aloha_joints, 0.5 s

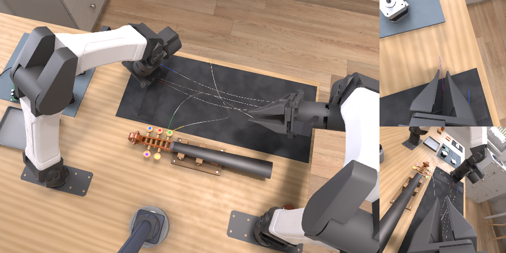R joints -11 2 112 82 26 26, 289 -181 205, 5 91 -42, 72 26 65, 16. L joints 30 32 94 58 117 -86, 449 211 30, 20 42 -89, 89 -45 -2, 14. Camera 45 -99 758, 32 9 -94, 25 -97 0
[0.525, 0.552, 1.632, 1.004, 2.049, -1.508, 0.19, -0.195, 0.034, 1.959, 1.436, 0.455, 0.457, 0.21]

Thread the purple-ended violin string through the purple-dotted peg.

[0.507, 0.680, 1.416, 1.177, 2.022, -1.225, 0.19, -0.195, 0.034, 1.959, 1.436, 0.455, 0.457, 0.21]
